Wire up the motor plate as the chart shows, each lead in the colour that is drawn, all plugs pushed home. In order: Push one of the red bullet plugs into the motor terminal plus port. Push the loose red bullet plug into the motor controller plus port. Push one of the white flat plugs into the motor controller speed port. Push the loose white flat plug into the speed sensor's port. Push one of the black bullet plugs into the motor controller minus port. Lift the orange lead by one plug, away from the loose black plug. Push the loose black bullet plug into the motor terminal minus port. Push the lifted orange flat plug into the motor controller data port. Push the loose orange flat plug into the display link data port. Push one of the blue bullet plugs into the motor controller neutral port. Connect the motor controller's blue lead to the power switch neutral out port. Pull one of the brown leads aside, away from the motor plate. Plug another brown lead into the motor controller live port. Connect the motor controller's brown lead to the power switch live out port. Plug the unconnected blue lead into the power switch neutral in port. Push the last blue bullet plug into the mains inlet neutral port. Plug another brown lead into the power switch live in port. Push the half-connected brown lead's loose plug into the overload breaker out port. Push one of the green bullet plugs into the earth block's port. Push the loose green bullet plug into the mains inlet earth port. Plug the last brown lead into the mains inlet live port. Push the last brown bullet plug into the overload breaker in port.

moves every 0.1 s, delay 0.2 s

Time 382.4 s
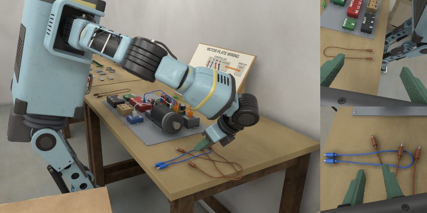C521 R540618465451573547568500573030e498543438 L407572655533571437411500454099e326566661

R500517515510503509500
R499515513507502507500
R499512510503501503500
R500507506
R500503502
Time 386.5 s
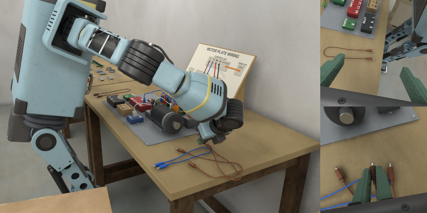C521 R544623483473574562590497543010e494544435 L407572655533571437411500454099e326566661

R511463505496497491500
R512455507495496490500
R513448509494495488500
R514446510494495487500
R513444509493495485500
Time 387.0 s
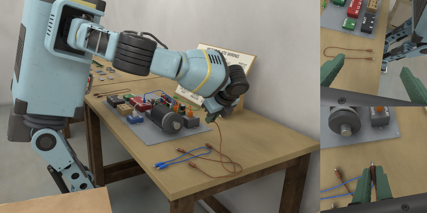C521 R550602486482582554585486550010e491538431 L407572655533571437411500454099e326566661

R512443508492494485500
R510445508492495485500
R508449508493495486500
R506453507493496487500
R505456507493496487500
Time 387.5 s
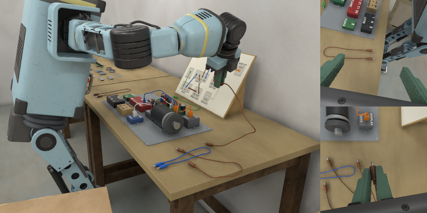C521 R557572490502591541574471561010e489533429 L407572655533571437411499454099e326566661

R504457508493496487500
R503456508493496487500e508491505
R501457510493496487500
R500458512494497487500
R498463517495497487500
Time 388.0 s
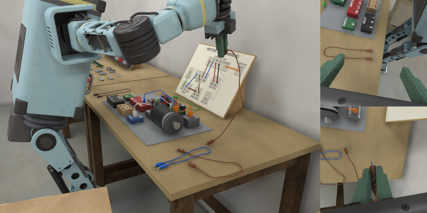C521 R559547494523593530560463571010e492529432 L408572655532571437411499454099e326566661

R497468521496496487500
R496474521497496488500
R496478519498497489500
R497480515498497491500
R499480513498497492500
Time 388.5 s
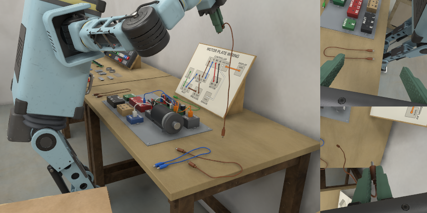C521 R557529504543587524546456577010e498525437 L407572655533571437411499454099e326566661

R498480515498498492500
R496483519498498492500
R495488519499497493500
R495493516500497494500e502495503
R497497509
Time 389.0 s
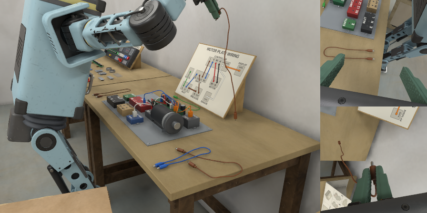C521 R555518514556579524534452581010e503521443 L407572655533571437411499454099e326566661

hold
hold
hold
hold
hold
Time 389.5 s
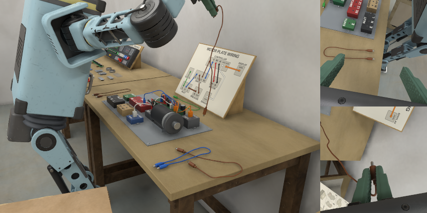C521 R554518516558578525531451581010e503520443 L408572655533571437411499454099e326566661

hold
hold
hold
hold
hold
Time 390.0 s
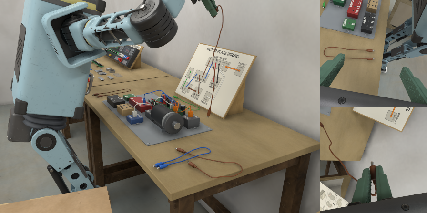C521 R554518516558578525531451581010e503520443 L407572655533571437411499454099e326566661

hold
R498499508501499497500
R495498516502498495500
R492498522502497494500
R491499525502497493500
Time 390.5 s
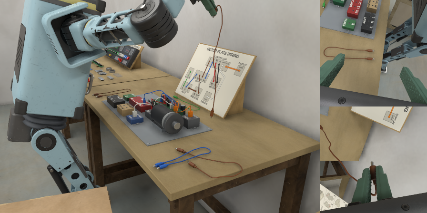C521 R554517519559576526529449581010e503520443 L408572655533571437411499454099e326566661

R490500526503497494500
R490500527504496494500
R487499533504495493500
R484498542504494491500
R482498548504494490500e514493522
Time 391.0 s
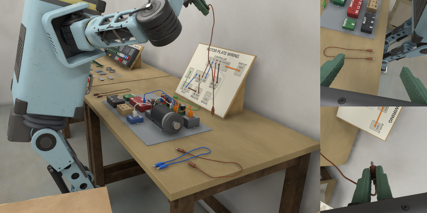C521 R548517533566567534518442580010e506520447 L408572655533571437411499454099e326566661

R480500551505493490500
R479499551506493491500
R479501551505493493500
R478500551505493494500
R478500551505493494500
